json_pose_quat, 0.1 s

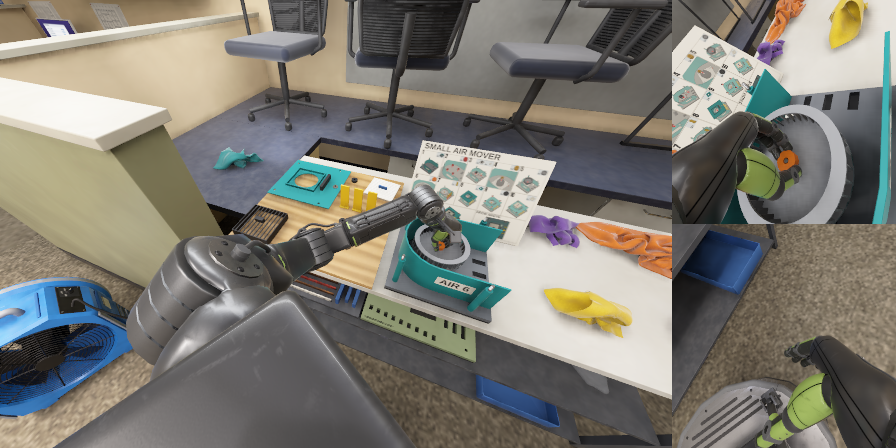R 141 -260 500, 16 70 -69, 54 -65 -53, 96, tips 15 -12 123, 21 106 124, 4 106 125, -13 107 122, -28 104 102. L 596 195 868, 1 0 -100, -94 33 -1, 18, tips 22 -33 123, 23 -67 124, 5 -65 124, -10 -41 57, -22 -41 51. Base. Head 50 47. Camera 72 62 1424, 44 53 -73, 77 -64 0
{"right": {"position": [0.141, -0.260, 0.500], "rotation": [0.346, -0.890, -0.235, -0.183], "gripper": 0.096, "thumb": [0.015, -0.012, 0.123], "index": [0.021, 0.106, 0.124], "middle": [0.004, 0.106, 0.125], "ring": [-0.013, 0.107, 0.122], "little": [-0.028, 0.104, 0.102]}, "left": {"position": [0.596, 0.195, 0.868], "rotation": [0.005, -0.577, 0.817, -0.005], "gripper": 0.018, "thumb": [0.022, -0.033, 0.123], "index": [0.023, -0.067, 0.124], "middle": [0.005, -0.065, 0.124], "ring": [-0.010, -0.041, 0.057], "little": [-0.022, -0.041, 0.051]}, "base": [0.000, 0.000, 0.000], "head": [0.877, 0.813]}

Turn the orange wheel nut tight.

{"right": {"rotation": [0.346, -0.890, -0.235, -0.182]}, "left": {"position": [0.595, 0.194, 0.868], "rotation": [0.005, -0.553, 0.833, -0.005], "gripper": 0.003, "thumb": [0.015, -0.062, 0.110], "index": [0.022, -0.054, 0.121], "middle": [0.005, -0.050, 0.118], "ring": [-0.010, -0.042, 0.056], "little": [-0.022, -0.042, 0.051]}}
